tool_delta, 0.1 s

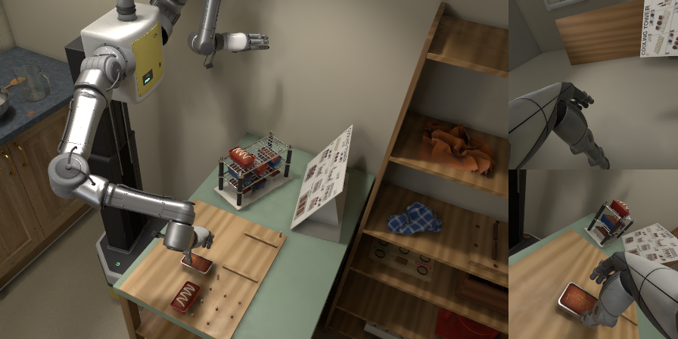R -123 1149 874, -1 100 1, 44 0 90, 65, tips 12 11 134, 25 92 136, 7 91 135, -11 92 131. L 42 730 1572, 53 37 76, -84 35 42, 104, tips 9 10 133, 25 -112 135, 6 -113 135, -11 -113 131. Camera 1245, 4 66 75, 100 -7 0

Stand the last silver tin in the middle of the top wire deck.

R500499509501500500500t500500500i500500500m500500500r500500500 L500500500
